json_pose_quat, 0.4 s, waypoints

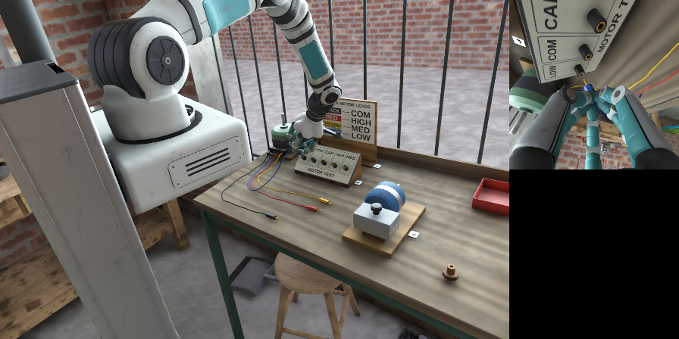R 595 328 112, -14 48 -87, -93 23 28, 7, tips 0 -10 145, 11 -4 145, 9 8 146, -9 9 145, -11 -4 145. Base. Camera -92 -560 663, 43 77 -48, 82 -56 -15
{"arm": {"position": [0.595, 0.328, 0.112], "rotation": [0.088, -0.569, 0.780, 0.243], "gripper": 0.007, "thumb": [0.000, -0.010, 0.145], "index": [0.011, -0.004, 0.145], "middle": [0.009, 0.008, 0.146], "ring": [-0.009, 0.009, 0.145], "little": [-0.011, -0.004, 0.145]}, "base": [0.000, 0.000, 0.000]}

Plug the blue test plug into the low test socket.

{"arm": {"position": [0.602, 0.329, 0.105], "rotation": [0.088, -0.569, 0.780, 0.244], "gripper": 0.000, "thumb": [0.000, -0.008, 0.144], "index": [0.006, -0.001, 0.142], "middle": [0.002, 0.003, 0.142], "ring": [-0.003, 0.004, 0.141], "little": [-0.006, -0.002, 0.142]}}
